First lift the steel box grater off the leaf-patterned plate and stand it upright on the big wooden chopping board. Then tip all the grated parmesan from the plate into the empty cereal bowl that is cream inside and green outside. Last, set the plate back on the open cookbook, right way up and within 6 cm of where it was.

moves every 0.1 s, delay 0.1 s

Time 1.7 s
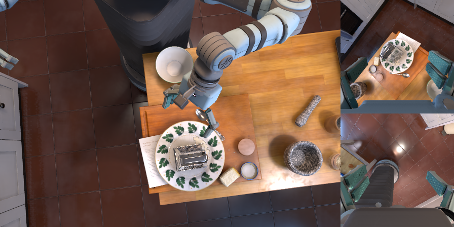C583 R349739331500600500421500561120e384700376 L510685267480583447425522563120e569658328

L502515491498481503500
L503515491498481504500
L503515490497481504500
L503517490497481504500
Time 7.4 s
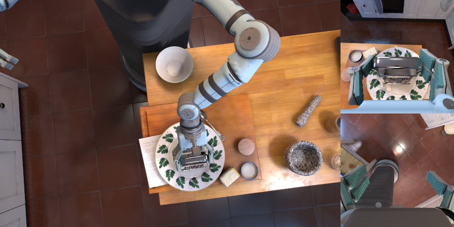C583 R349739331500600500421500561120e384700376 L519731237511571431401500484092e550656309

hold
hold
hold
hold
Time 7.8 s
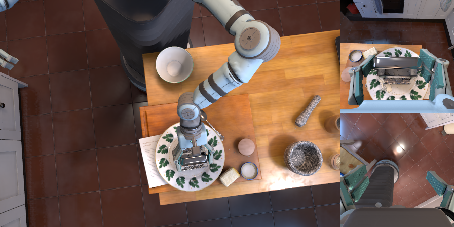C583 R349739331500600500421500561120e384700376 L519731237511571431401500484092e550656309

hold
hold
hold
hold
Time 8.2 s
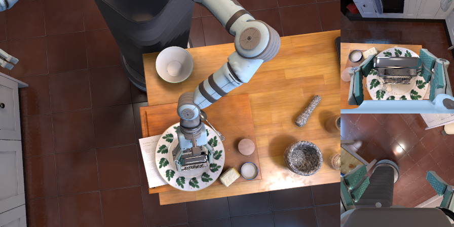C583 R349739331500600500421500561120e384700376 L519731237511571431401500484092e550656309

hold
hold
hold
L501492501
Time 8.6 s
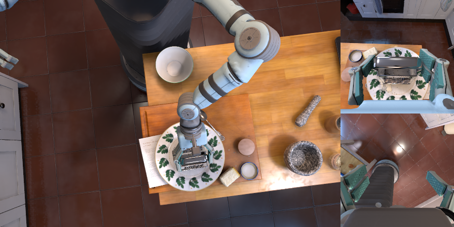C583 R349739331500600500421500561120e384700376 L519731237511571431401500484092e550656309

L502483502500498500500
L506475504500492500500
L510473507499486500500
L512477509499482500500
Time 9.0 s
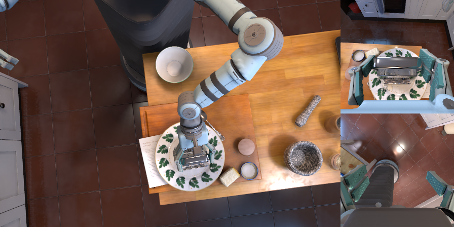C583 R349739331500600500421500561120e384700376 L520724238516572432403500477092e551653312

L512483510499481500500
L513490509499481499500
L513494509500481499500
L513497509500481500500
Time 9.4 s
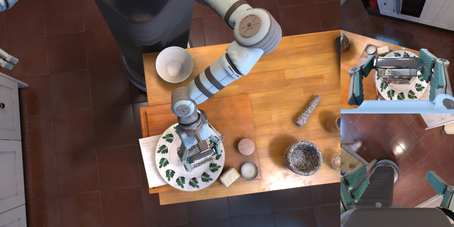C583 R349739331500600500421500561120e384700376 L525719242531571437410500456092e547648312

L513498510500480500500
L514498511500480499500
L515499512500481499500
L515499513500481500500
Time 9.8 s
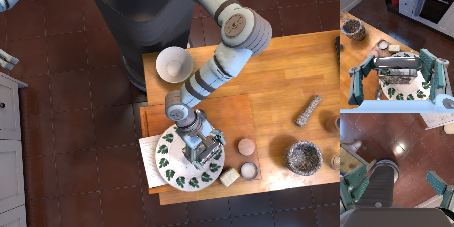C583 R349739331500600500421500561120e384700376 L531718246549571450428500430092e538643310

L515499514500481500500
L516499515500481500500
L517499515500481499500
L518499517500481499500
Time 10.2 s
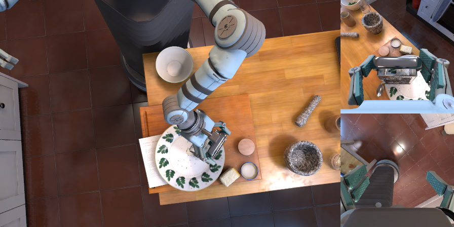C583 R349739331500600500421500561120e384700376 L537718251559571462447500415092e536643309

L519499518500481500500
L520499520500481500500
L521500521500480500500
L523500523500480499500
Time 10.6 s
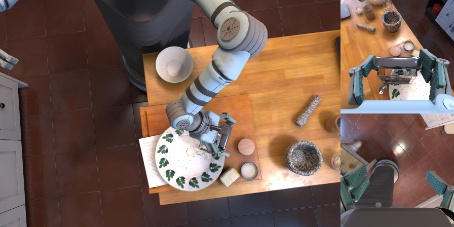C583 R349739331500600500421500561120e384700376 L544718258567572480471500404092e539645309

L524500525500480499500
L524502526500481499500
L524504527500481500500
L525509527500481499500
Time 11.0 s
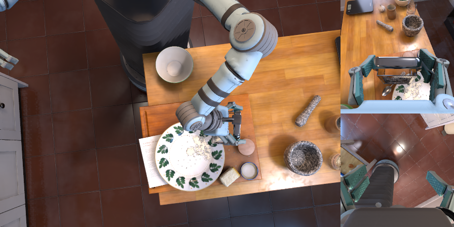C583 R349739331500600500421500561120e384700376 L554719268570571498498500400092e547650310

L524515525501481499500
L519523521501485499500
L513528515500489500500
L507524509500494500500
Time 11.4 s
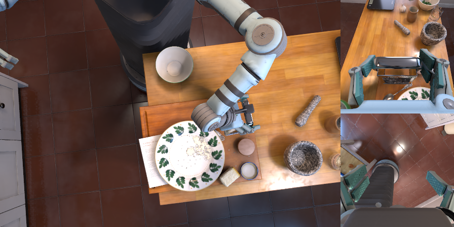C583 R349739331500600500421500561120e384700376 L563727278568571517524500403092e559665313

L502516505
R499500501 L499507502
L499502501
hold
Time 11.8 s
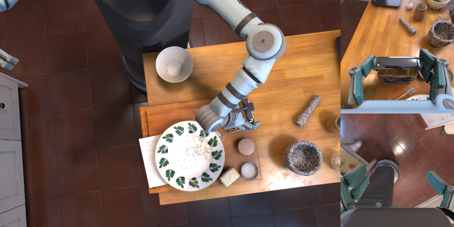C583 R349739331500600500421500561120e384700376 L565733280568571520528500404092e558667312

hold
L500502500
L499505500
L499506500
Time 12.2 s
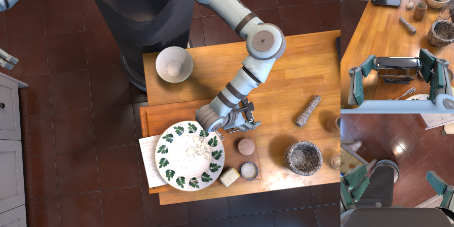C583 R349739331500600500421500561120e384700376 L565733280567571520528500404092e558667312

L499505500
L499505501
L499505501
hold
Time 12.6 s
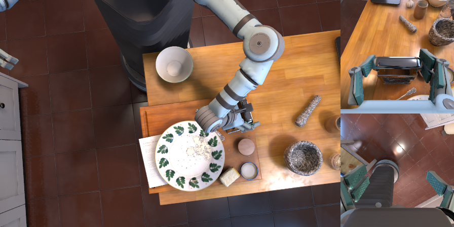C583 R349739331500600500421500561120e384700376 L565736280568571520528500404092e557666311

L500501500
hold
hold
L500500499500500500500
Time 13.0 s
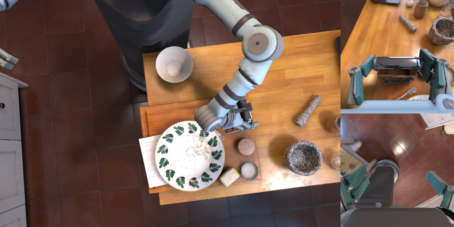C583 R349739332500600500421500561120e384700376 L565737280568571519528500404092e556666311

hold
hold
hold
L500499500
hold
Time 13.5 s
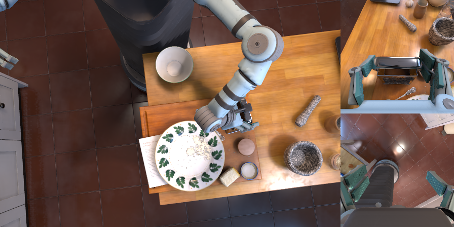C583 R349739331500600500421500561120e384700376 L564737280568571519528499404092e556665311

hold
hold
L499499501500500500528
L500500501
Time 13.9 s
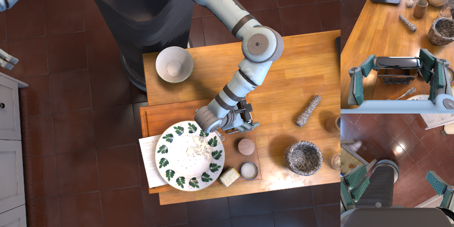C583 R349739331500600500421500561120e384700376 L565737279568571519528500404092e556665311

hold
hold
hold
L497497499
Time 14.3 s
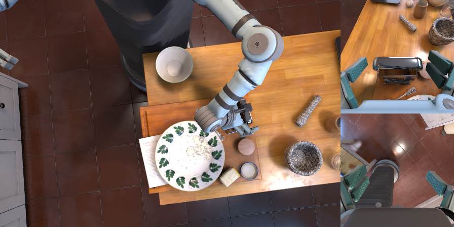C583 R349739332500600500421500561120e384700376 L565737280568571519528500404120e556666311

L492494498500499502500
L484490496499498505500
L476489493497496510500
L473490491495495514500
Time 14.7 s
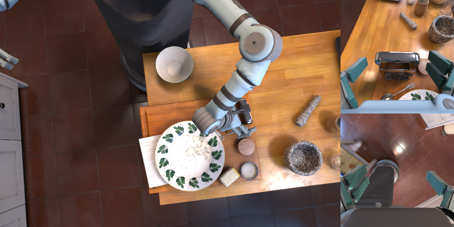C583 R349739331500600500421500561120e384700376 L560734278564574520530500405120e554662310

L474493490494494516500
L476495490494494516500
L476497490494495517500
L477497489494495517500
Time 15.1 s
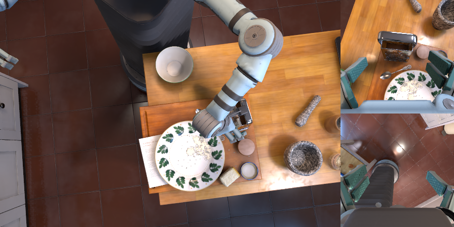C583 R349739331500600500421500561120e384700376 L548731273543589517538499408120e553657311

L478496488493495517500
L479494488493495516500
L478494488493496517500
L479494488494496517500
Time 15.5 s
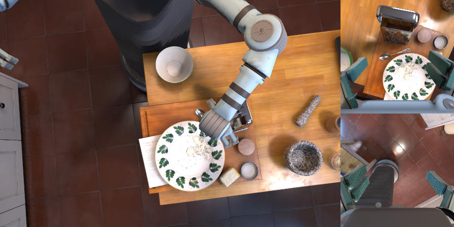C583 R349739331500600500421500561120e384700376 L539729268520597510544500410120e556658314

L480495488494496516500
L483496489495497513500
L487497492496498510500
L493498495498499506500
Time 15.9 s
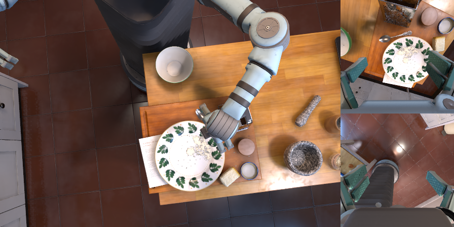C583 R349739331500600500421500561120e384700376 L533727264503600504548502412120e558659315

L496500498499500503500
L499500500
hold
hold
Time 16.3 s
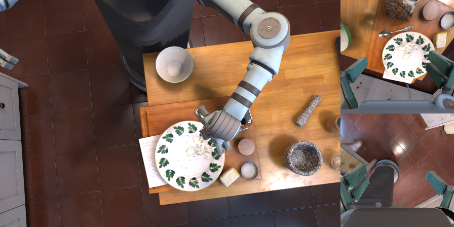C583 R349739331500600500421500561120e384700376 L532727263499600502548502412120e559660315

L497499498499499503500
L493498495498499506500
L488497490496499511500
L482496487494498515460
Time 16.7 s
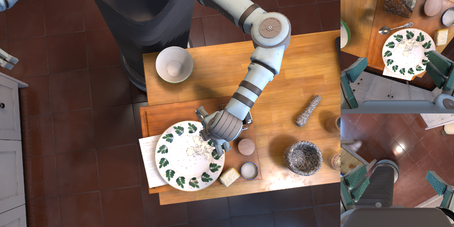C583 R349739331500600500421500561120e384700376 L529726261491600499549504413120e560661316

L479495485493498517460
L478495484492498518460
L478495483492498519460
L478495482492498519460
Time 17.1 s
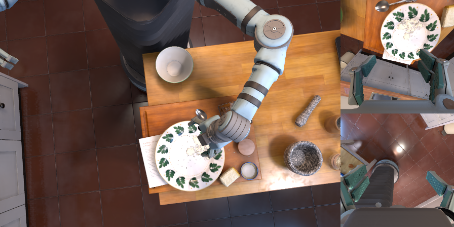C583 R349739331500600500421500561120e384700376 L522724256470595490550506414081e562665316

L479495482492498519460
L479495481492497519467
L478495481491497519500
Re500500500 L478495480491497518500e501518500
